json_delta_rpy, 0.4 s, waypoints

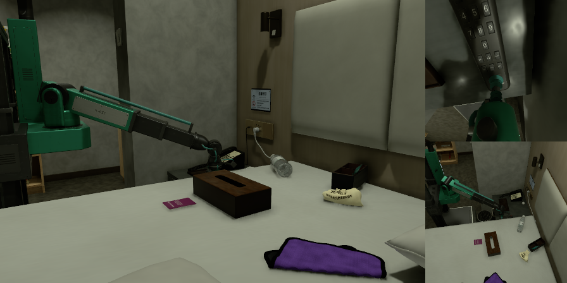R 651 -290 514, 1 0 -100, 0 -100 0, 40. Camera -47 -1568 1007, 47 87 -18, 88 -48 -1

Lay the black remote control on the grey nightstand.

{"arm": {"position": {"x": -0.7, "y": -0.7, "z": 19.2}}}
